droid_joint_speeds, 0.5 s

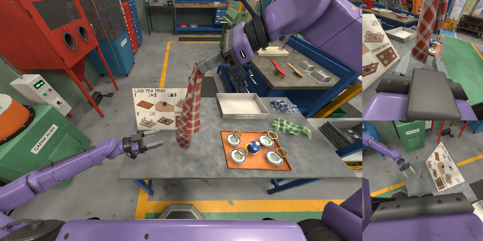R joints 133 51 83 102 116 72 -47, 474 -63 1374, 26 72 -64, 96 -22 14, 2. L joints 26 75 126 123 -2 -30 -105, 434 107 1048, 32 -94 -9, -95 -32 0, 57. Torso joints 830. Base. Head 0 50. Camera 127 0 1542, 64 0 -77, 0 -100 0

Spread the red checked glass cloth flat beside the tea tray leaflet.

[0.12, 0.04, -0.08, 0.11, -0.17, -0.10, 0.40, 0.98, -0.07, -0.03, 0.02, 0.10, -0.02, 0.24, -0.14, 0.42, 0.000, 0.000, 0.000, 0.000, 0.00, 0.00]
